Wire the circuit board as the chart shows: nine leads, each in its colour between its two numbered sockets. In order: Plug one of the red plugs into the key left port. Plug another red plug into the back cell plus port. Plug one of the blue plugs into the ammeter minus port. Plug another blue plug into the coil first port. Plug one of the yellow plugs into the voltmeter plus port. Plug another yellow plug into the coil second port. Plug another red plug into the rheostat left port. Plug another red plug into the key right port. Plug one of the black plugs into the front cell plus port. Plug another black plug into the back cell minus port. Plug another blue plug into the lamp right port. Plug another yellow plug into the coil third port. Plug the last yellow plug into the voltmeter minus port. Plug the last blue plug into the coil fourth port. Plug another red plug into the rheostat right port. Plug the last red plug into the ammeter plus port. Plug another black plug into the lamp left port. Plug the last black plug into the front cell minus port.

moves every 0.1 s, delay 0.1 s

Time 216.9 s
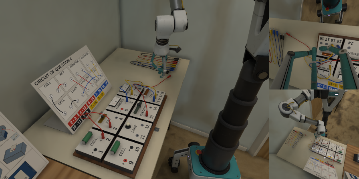C536 R534636476509597522434522428020t500499697i523513699m518490678e555520535

R506511539503486479500
R506514538503486479500
R506517538502486479500
R507521537502487479500e500525500
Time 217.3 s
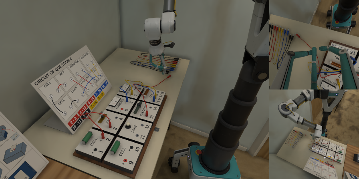C536 R537640489527593526453537420020t500499697i523513699m518490678e555522536

R507525538503487479500e498532496
R508530537503487479500
R507535537503486479500
R508539537502486480500e495541486
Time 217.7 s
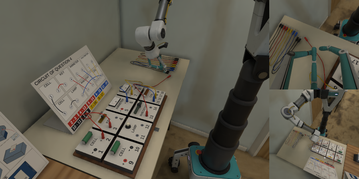C536 R541647502544583533474547416020t500499697i523513699m518490678e554532534

R508542538502487481500e499548487
R509542536502490485500
R509539532502492489500
R509534524
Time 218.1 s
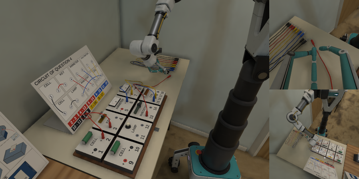C536 R544660514555573541496551414020t500499697i523513699m518490678e554546530

R508527516
R506518509
hold
hold
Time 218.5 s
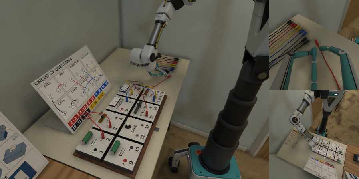C536 R546669520557570543500552415020t500499697i523513699m518490678e555551529

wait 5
R501498499
hold
hold
R509501502e507505507
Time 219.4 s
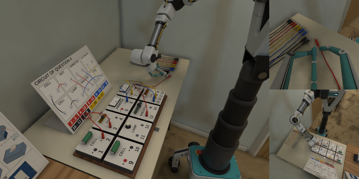C536 R546669520556570543500552415020t500499697i523513699m518490678e555551529

R517504505e514510514
R524508509
R525510510
R520511509
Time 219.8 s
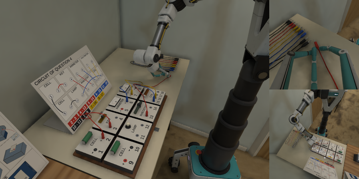C536 R552671522556570543500552415020t500499697i523513699m518490678e559554533

R514510507
R509506504
hold
R502500500
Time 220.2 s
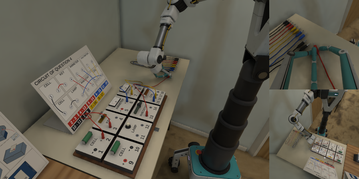C536 R555674524556570543500552415020t500499697i523513699m518490678e561555535

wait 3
R500500499
hold
hold
Rt500500501
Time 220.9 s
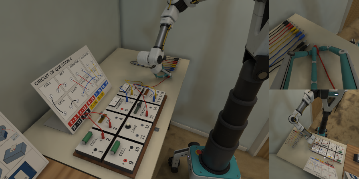C536 R555674524556570543500552415020t500498697i523513699m518490678e561555535

Rt500501501
Rt500501501
Rt500502501
Rt500498501i487493498
Rt500501498i485492495
Ri485492495
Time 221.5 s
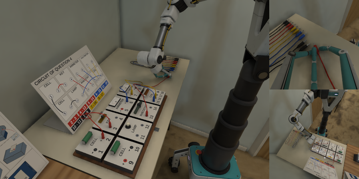C536 R555674524556570543500552415016t500497699i518510699m518490678e561555535

Rt500504496i485492494
Rt500506496i485492494
Rt500508497
Rt500510498
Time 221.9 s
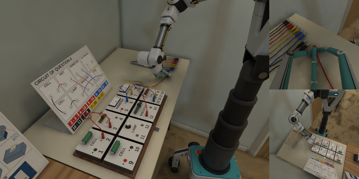C536 R555674524556570543500552415015t500497696i515508697m518490678e561556535

Rt500507501
R501499499
hold
hold
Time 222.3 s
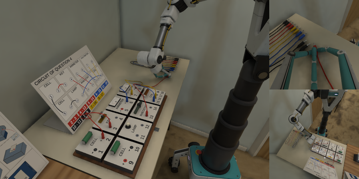C536 R555674524556570543500552415015t500497699i515509697m518490678e561555535

hold
R501491498
R499480495
R492466486499501502500
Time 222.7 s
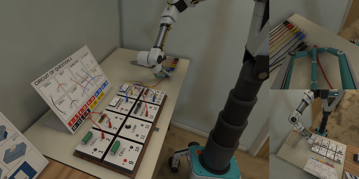C536 R555673524556570543500552415014t500497700i515510697m518490678e561554536

R485456476498501505500
R479451466496502509500
R475448460495503513500e498466510
R472448457493504516500e500466511
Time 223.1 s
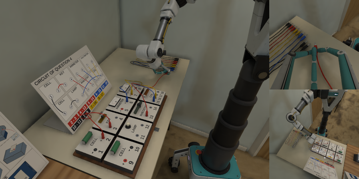C536 R550661517552575541496550413014t500497700i514510697m518490678e561546539

R471448454492505518500e501465511
R470452452491505520500
R469456451491506521500
R468463449491506522500
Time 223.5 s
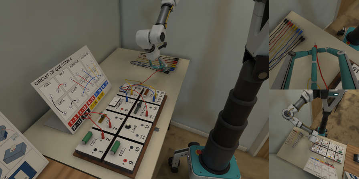C536 R539646502537587532482540410014t500497700i514510697m518490678e561535542

R468468449490506522500
R468475448490506523500
R467479448490505523500
R468485448490505523500e497499497
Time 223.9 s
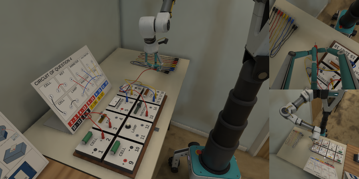C536 R527637486516596521468525409014t500497700i514510697m518490678e561532542

R468489448490505523500
R468493447490506523500
R468496447489506523500
R468498447489505523500
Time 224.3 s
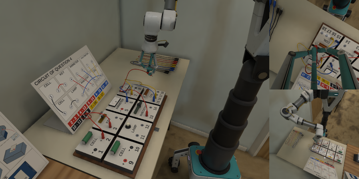C536 R514634469492599511459507409014t500497700i514510697m518490678e558535538

R467499446489505523500
R466500444490505524500
R465500443490505524500e489528476
R464501441490505524500e488530471
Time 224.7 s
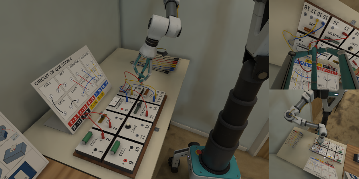C536 R502634452468595501454486412014t500497700i514510697m518490678e555543532

R464502440490505523500e488532466
R463506440491505522500e489536462
R463510441491505521500e491538459
R467520447492504519500
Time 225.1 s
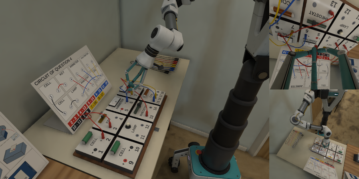C536 R488634433446584495455466417014t500497700i514511697m518490678e550553519

R473531455493503516500
R482539469495502512500
R490542482
R496537493e508524488
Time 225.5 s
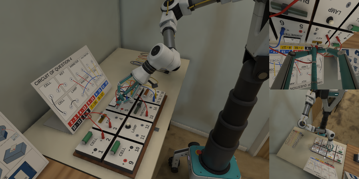C536 R478643419433574492459454422014t500497700i513511697m518490678e550566508

R499530497e506516493
R500519499e504509497
R501510499500500501500e502505499
hold
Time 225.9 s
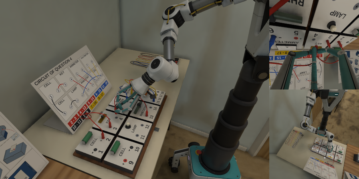C536 R477652418431572491460452422014t500497700i513511697m518490678e552570506

hold
hold
hold
R501500498505500502500
R502501497511499505500
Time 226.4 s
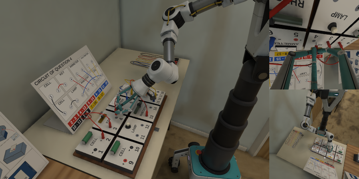C536 R477653418431572491460452422014t500497700i513511697m518490678e552570505

R503501495515499506500
R503502496515500506500
R502501496513500506500
R502501497510500505500
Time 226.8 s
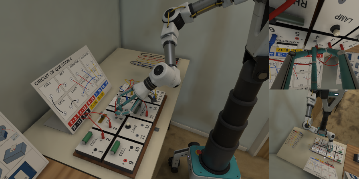C536 R477653417427568501463461416014t500497700i513511697m518490678e550572498

R501502498507500503500
R501502498
R501503499
R501504500
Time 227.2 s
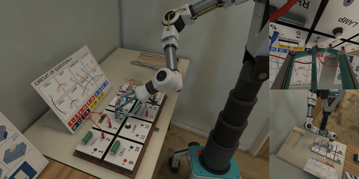C536 R477654417425566506464467413014t500497700i513511697m518490678e550573495

R501504499
R501504499
R502506499
R502508500e501501499
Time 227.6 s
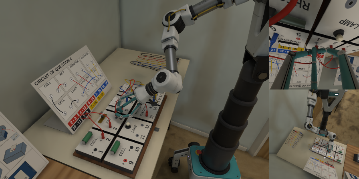C536 R477655417425566506464467413014t500497700i513511697m518490678e550573495

R502508500
R502507500
hold
hold
